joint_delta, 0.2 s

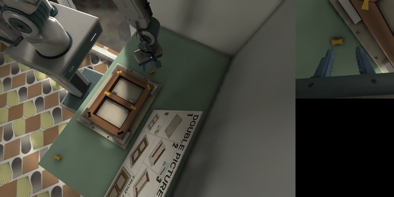R joints -15 34 -3 119 4 28 47, 488 92 901, -1 0 -100, -63 -78 0, 40. Torso joints 570. Base. Camera 639 -255 1522, -14 30 -94, 92 40 -1

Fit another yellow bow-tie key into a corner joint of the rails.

R504525508467500505489500 B500500500
